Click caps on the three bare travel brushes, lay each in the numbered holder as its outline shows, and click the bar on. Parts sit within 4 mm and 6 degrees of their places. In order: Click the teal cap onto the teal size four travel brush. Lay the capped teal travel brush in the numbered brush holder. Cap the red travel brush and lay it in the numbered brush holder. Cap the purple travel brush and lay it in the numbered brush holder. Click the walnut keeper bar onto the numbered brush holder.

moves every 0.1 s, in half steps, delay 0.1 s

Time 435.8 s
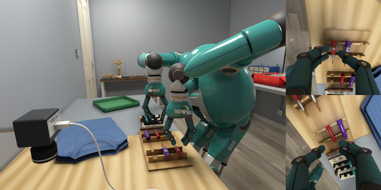C512 R512567430500600500400500509029t500474646i512520647m488520647e510508503 L530575391500600500401500487021t500520646i512482647m488481647e597487377

R503548482500470500500t500503500i500499500m500499500
R500534494498488500500t500508498i500496499m500496499
Rt500511497i500494498m500494498
Rt500500501i500501500m500501500
Rt500502500i500498500m500498500
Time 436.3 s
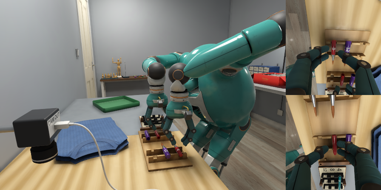C512 R513575426500600500401500486014t500483643i512514645m488514645e513512501 L530575391500600500401500487021t500520646i512482647m488481647e597487377

R500504502t500497502i500505502m500505502 L500504502
R496522502t500499501 L498522506
R494538502 L497538510
R496542502 L497540508
R498534500 L498534502
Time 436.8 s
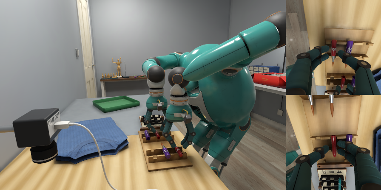C512 R512581427500600500401500486021t500480645i512518646m488518647e513516501 L530581393500600500401500487021t500520646i512482647m488481647e593488377

R500518500 L500518500
R500506500
L500500500
hold
Rt500504500i500496500m500496500 Lt500496500i500505500m500504500
R500502500t500505500i500495500m500495500 Lt500495500m500505500
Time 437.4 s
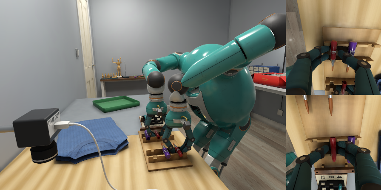C512 R512584427500600500401500486021t500480645i512518646m488518647e513517501 L530584393500600500401500487021t500519646i512482647m488481647e592488377

Rt500505500m500495500 Lt500495500i500505500
R502502500t500505500i500495500m500494500 Lt500495500i500506500m500505500
Rt500501500i500495500m500494500 Lt500495500i500501500m500505500
Rt500499500i500494500m500494500 Lt500500499m500505500
R500500500498500500500t500502499i500498499m500498499 Lt500495498i500505498m500503499
